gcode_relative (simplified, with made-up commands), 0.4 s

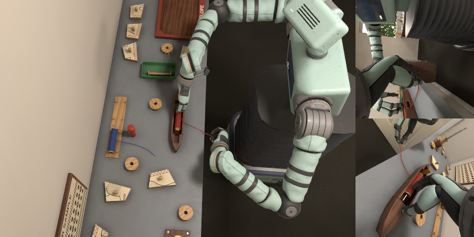R 539 90 56, 20 -17 -97, 3 99 -16, 55, tips 13 5 105, 18 73 105, 3 73 105. L 397 217 20, 41 -38 -83, 49 86 -15, 2, tips 12 -32 105, 18 -44 106, 3 -49 106. Base. Camera 550 690 1213, 0 -41 -91, -100 -7 4

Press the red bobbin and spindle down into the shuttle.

T1 G91 G1 X-9.4 Y-25.0 Z50.9 A5.2 B-2.9 C1.5 S55.2
T1 M100 (index) -1.1 0.3 0.0
T2 G91 G1 X-1.7 Y3.2 Z10.0 A0.0 B0.0 C0.0 S39.5
T2 M100 (thumb) -0.2 9.3 -1.2
T2 M100 (index) -0.3 -9.6 -1.4
T2 M100 (middle) -0.1 -8.0 -0.6
